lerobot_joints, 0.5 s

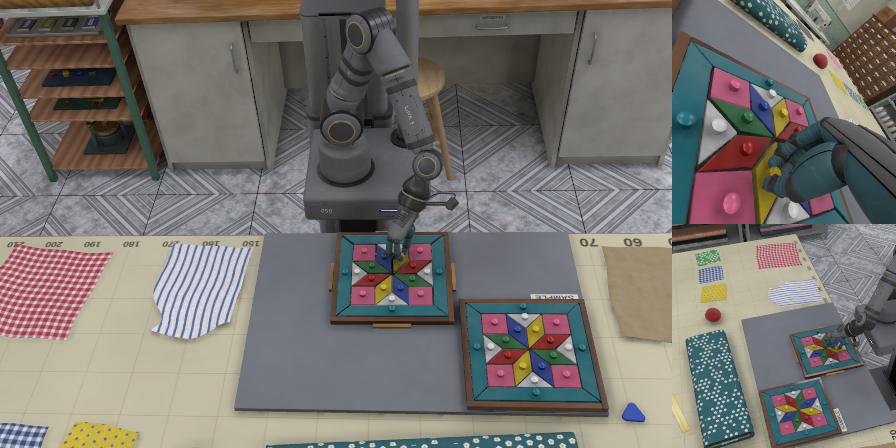R joints -92 13 -50 133 -42 43 116, 359 143 46, 0 0 -100, 76 -65 0, 7, tips 13 29 105, 21 49 105, 5 49 105. Torso joints 540. Base. Camera 1477 152 1270, -70 -9 -71, -6 100 -7
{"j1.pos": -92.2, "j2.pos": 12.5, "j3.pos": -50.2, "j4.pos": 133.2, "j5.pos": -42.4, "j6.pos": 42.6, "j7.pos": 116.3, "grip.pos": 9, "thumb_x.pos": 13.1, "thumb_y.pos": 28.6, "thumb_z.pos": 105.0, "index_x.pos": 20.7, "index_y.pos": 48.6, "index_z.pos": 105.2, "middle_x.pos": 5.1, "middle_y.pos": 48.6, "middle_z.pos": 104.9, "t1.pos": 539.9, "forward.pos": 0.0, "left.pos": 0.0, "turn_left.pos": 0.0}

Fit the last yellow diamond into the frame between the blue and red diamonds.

{"j1.pos": -92.0, "j2.pos": 13.9, "j3.pos": -49.7, "j4.pos": 133.2, "j5.pos": -41.5, "j6.pos": 42.1, "j7.pos": 117.2, "grip.pos": 0, "thumb_x.pos": 13.7, "thumb_y.pos": 32.2, "thumb_z.pos": 104.2, "index_x.pos": 20.0, "index_y.pos": 47.0, "index_z.pos": 104.8, "middle_x.pos": 5.0, "middle_y.pos": 47.7, "middle_z.pos": 104.6, "t1.pos": 539.8, "forward.pos": 0.0, "left.pos": -0.1, "turn_left.pos": 0.0}
